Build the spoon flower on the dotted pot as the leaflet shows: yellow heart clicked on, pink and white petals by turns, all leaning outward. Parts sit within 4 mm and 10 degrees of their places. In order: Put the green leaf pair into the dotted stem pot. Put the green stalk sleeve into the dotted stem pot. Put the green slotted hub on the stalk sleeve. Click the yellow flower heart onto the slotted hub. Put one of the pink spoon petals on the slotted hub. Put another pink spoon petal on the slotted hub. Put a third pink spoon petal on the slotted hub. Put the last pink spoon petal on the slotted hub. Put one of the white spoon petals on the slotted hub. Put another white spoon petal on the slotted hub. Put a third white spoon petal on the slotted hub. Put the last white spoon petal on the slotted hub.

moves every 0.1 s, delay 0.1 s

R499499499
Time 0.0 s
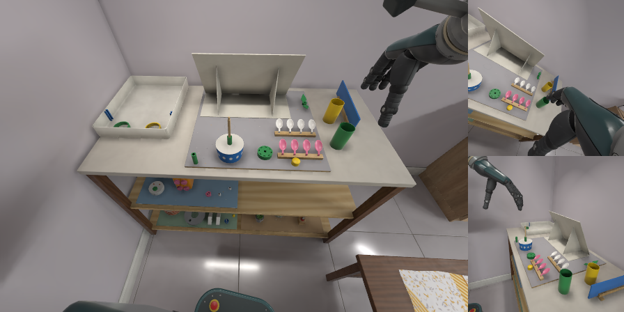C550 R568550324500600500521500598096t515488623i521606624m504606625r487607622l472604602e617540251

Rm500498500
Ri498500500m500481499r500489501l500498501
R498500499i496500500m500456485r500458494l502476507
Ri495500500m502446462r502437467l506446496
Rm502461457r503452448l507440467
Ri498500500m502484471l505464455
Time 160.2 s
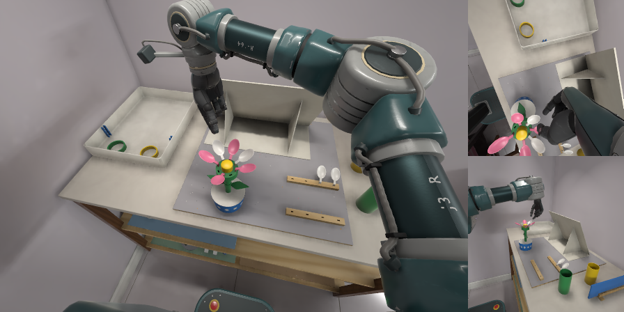C551 R490577338530571436479570568010t515529624i515564626m506543574r490541565l478539559e547531303

R555509504502510502500
R555517502503510502500e552507490
R551522502503510502500e548508488
R549524502503509502500
R548525502503509501500
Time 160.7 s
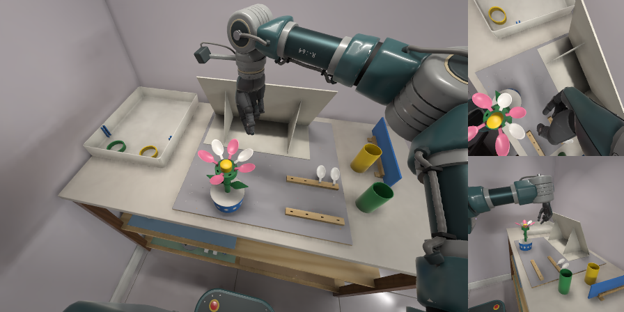C551 R513584340517574436488567574010t515529624i515564626m506543574r490540566l478539559e567533298

R548526503503509501500
R548526503503510501500
R548526503503510501500
R548525502503509501500
R548525502503509501500
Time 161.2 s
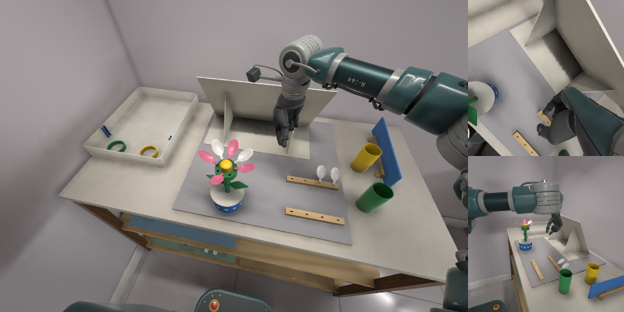C551 R540599341504578438500562578010t515529624i515564626m506543574r490540566l478539559e590541288

R548526502503509501500
R548526502503510501500
R548525503504509501500
R547525502504509501500
R542525502503508500500
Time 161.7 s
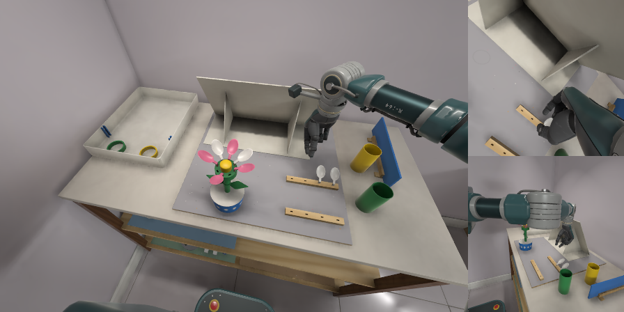C551 R562611343494581442511558580010t515529624i515564626m506543574r490540566l478539559e600547279

R534525501502507500500
R520523501502504500500e505507494
R509520500501502500500e501506499
R501511500
R499504499
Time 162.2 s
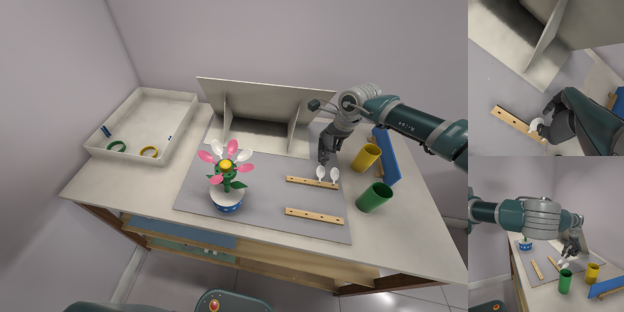C550 R574622343489582445517557581010t515529624i515564626m506543574r490540566l478539559e604551274

hold
hold
hold
R499506494
R498511490
R498514488
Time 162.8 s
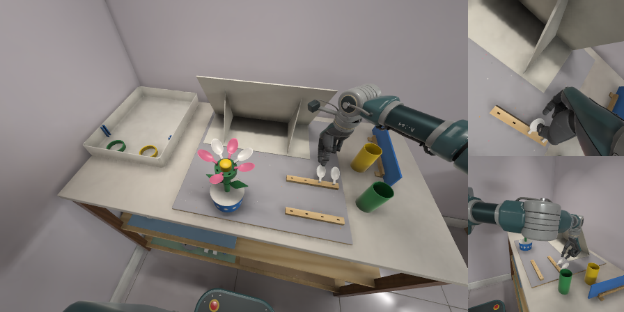C551 R574624342489583445517556581010t515529624i515564626m506543574r490540566l478539559e605553273

R497511490
R498507493
hold
hold
hold
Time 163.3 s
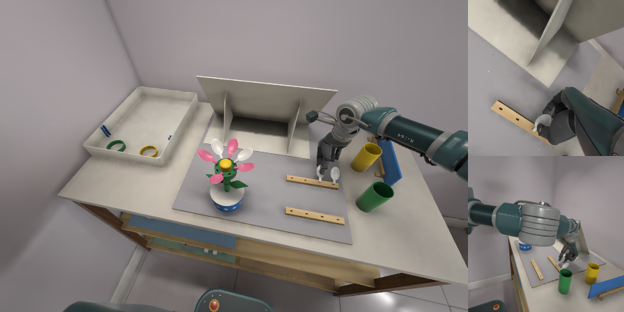C550 R574628339489583445517556581010t515529624i515564626m506543574r490540566l478539559e606554271

Rt500505500i500495500
hold
Ri501494500
Rt500504500i501494500
Rt500504500i501494500
Rt500504500i501494500
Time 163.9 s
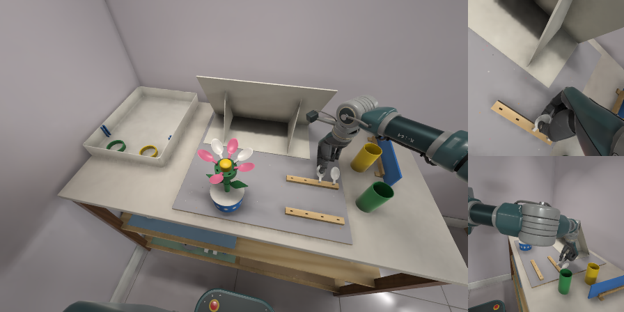C550 R574628339489583445517556581000t515535624i516556626m506543574r490540566l478539559e606554271

Rt500501500
Rt500504499i500494498r500500499
Rt501509497i501491496m500500497r500500497l500500498
Rt501513495i501490495l501500497
Rm500500497r500500497
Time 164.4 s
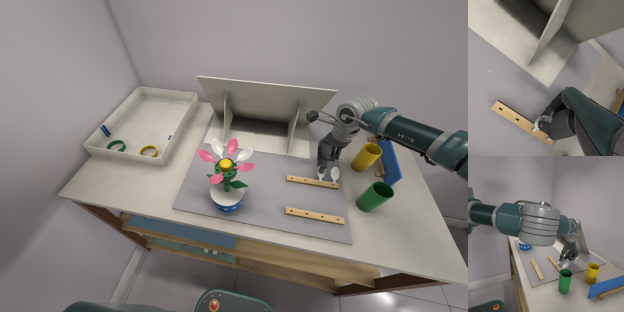C550 R574628339489583445517556581000t515537624i516553625m506543571r490540564l479539557e606554272

Rt501511496i502490496m500500497r500500497l501501497
Rt501510497m500500497r500500497
Rm500500497r500500497l500500498
Rm500500497r500501497l500500498
R499497500501500499500
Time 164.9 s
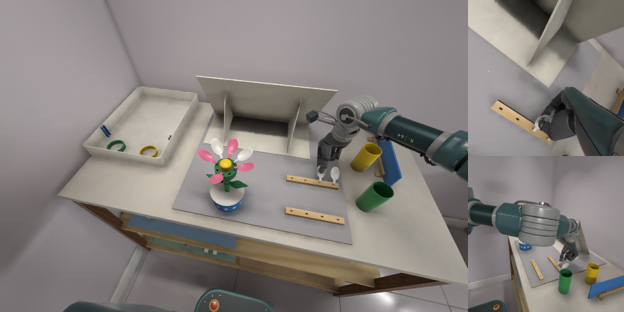C550 R574628339489583445517556581000t515537624i517553625m506543567r490540559l479540554e606554272

R499489500m500500497r500501498l500501498
R498480500500501500500
R493473499500508500500
R488472497499515499500m500501498r500501499l500501499
R483474495499522499500
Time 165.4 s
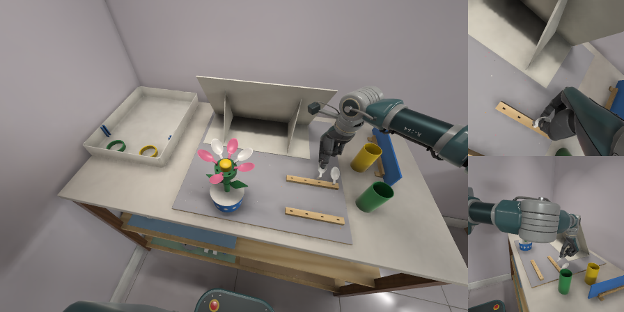C550 R571619339484583446526556579000t515537624i517552625m506544564r490541557l478541552e607550271

R479478495498526499500
R478481495498528499500i501491497m500501500r500501499
R477482495498528500500t502511497
R477482494498528500500
R477481493497529500500
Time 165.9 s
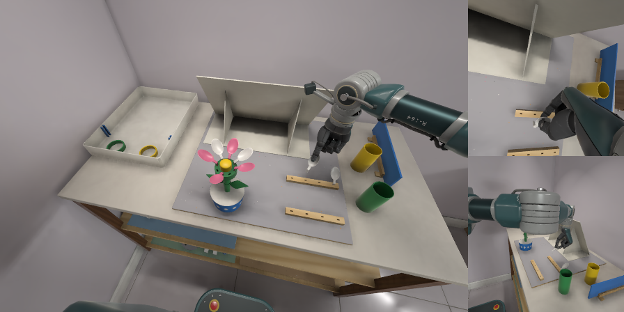C550 R560609337461582457559558557000t515537624i516553625m506545563r490542556l478542551e606546272

R478481494498529500500
R477481494498529500500e496489504
R477482493498528500500
R476481493498528501500
R477483493498528501500
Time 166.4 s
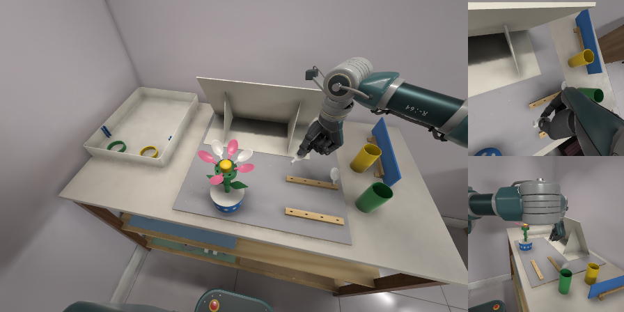C550 R548601335444580479578559520000t515537624i516553625m506545563r490542556l478542551e604542273

R477482494498529501500
R476482493498529501500
R475481493498529501500
R476481493499528501500
R476481493499528501500e494488504
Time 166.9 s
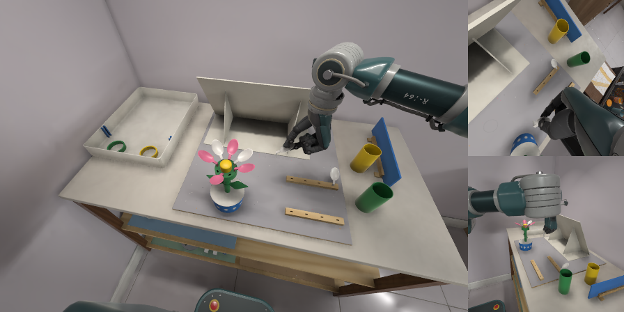C550 R537591334439579507577561479000t515537624i516553625m506545563r490542556l478542551e602537276

R475482492499528502500e492487505
R475482493499529502500e492487505
R474482493499529502500e490489507
R474482493499528502500e489487507
R474482493500528502500
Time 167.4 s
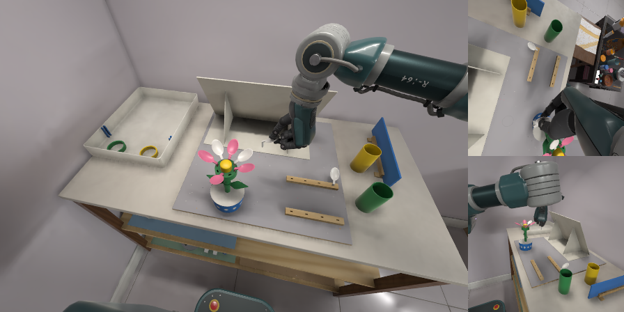C550 R524582332447578535556562445000t515537624i516553625m506545563r490542556l478542551e597530279

R474482494500529501500
R474482493500529501500
R473482494500528502500
R474482494501528502500t503511496r499501500
R473482494501529502500
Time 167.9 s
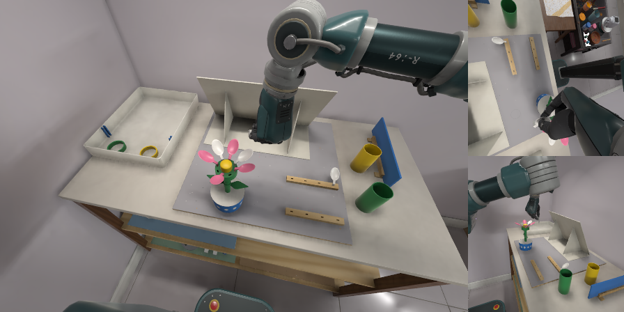C550 R514574330466576555525564427000t515537624i516553625m506545563r490542556l478542551e591524282

R473482494501529501500
R473482494501529501500
R473482495501528501500e474475503
R473483495501528501500
R473485494502528501500
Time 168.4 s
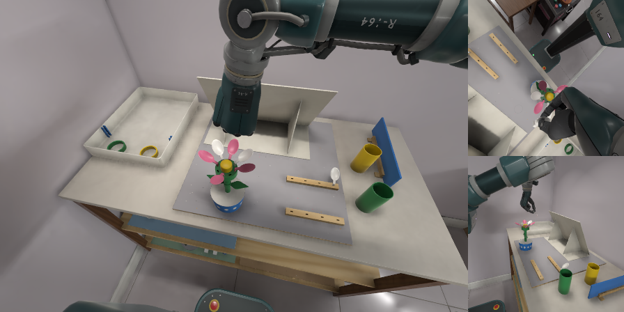C550 R501564328498575567482565426000t516537624i516553625m506545563r490543556l478542551e576510285

R473488492502529501500
R475494489502529501500
R476501486502529501500
R478509482502528500500
R479516478502528500500
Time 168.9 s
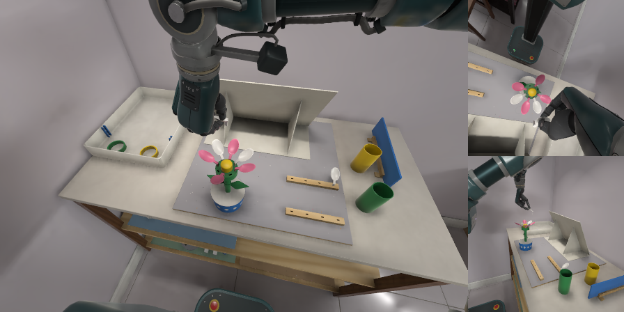C550 R490562323530573562449567446000t516537624i516553625m506545563r490543556l478542551e561500285

R481524474502528500500
R482529473502528500500
R485532474501526500500
R487532478501522500500e474502506
R492529485501514500500e486513512
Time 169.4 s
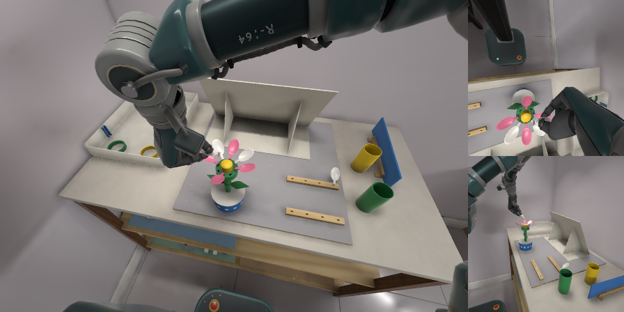C550 R483576310555571544431568476000t516537624i516553625m506545563r490543556l478542551e546496286

R496523493e496520516
R499513497e501516511
R500505498500500501500
hold
R499499499
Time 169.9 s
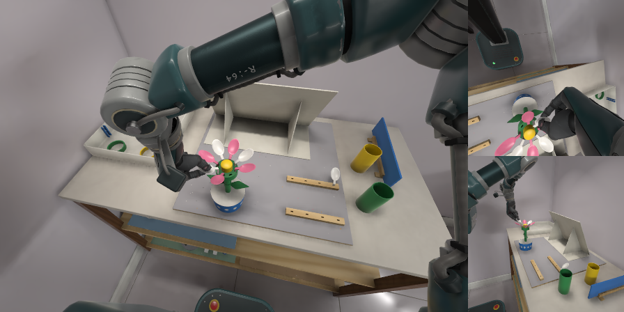C550 R482583308557571541429568480000t516537624i516553625m506545563r490543556l478542551e545502290

hold
hold
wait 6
R499502501504501498500e497504503
R499505503507502497500e495508506
R498505502506501498500e496511507
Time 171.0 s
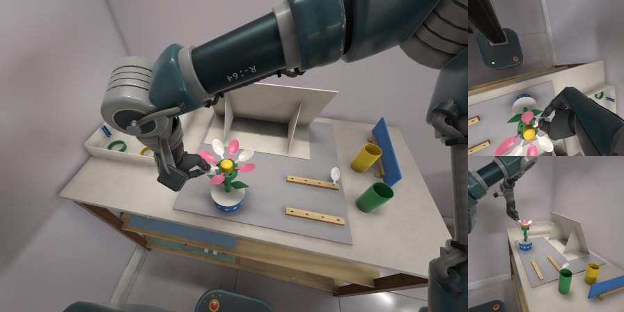C550 R482583309557570542430569481000t516537624i516553625m506545563r490543556l478542551e545502290

R498503501e501511507
R500502499e502510506
Re503510506
Re503511506
Re503511506
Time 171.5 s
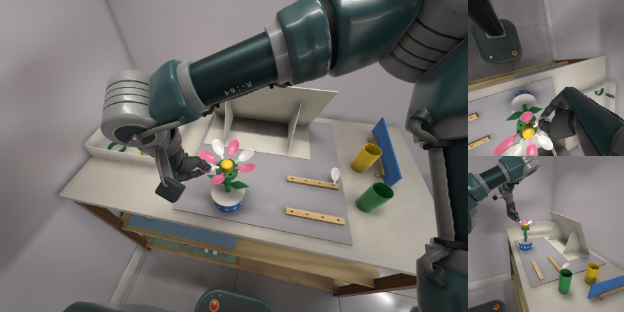C550 R482584310559567545431571486000t516537624i516553625m506545563r490543556l478542551e545507293

R499501499499500499500e502512506
R499500500497500498500e500513507
R498501502494500497500e498516508
R497501503492500496500e496517509
R497502503492500496500e495518508
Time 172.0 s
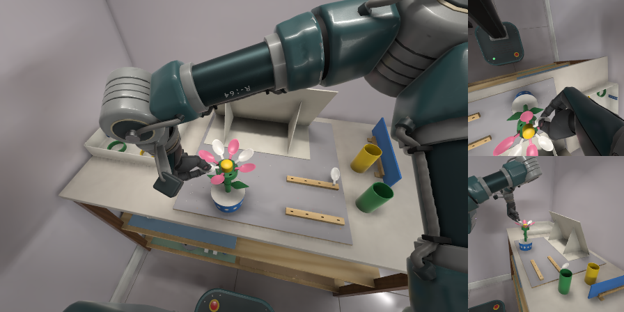C550 R482585310561568541433572482000t516537624i516553625m506545563r490543556l478542551e545515298

R497501502493500496500t501511496i501492497
R499501501496500498500e497510504
hold
R500500499
hold
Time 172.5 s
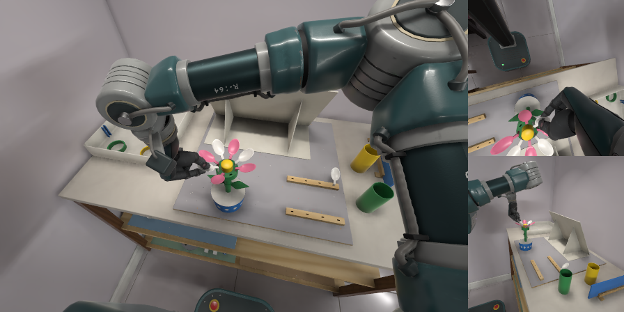C550 R481586311564568536436573475000t515538624i516553625m506545563r490543556l478542551e544519299

hold
R499501499e500506502
R499503500e500511504
R498505500501501499500e499513505
R498504499e497511504
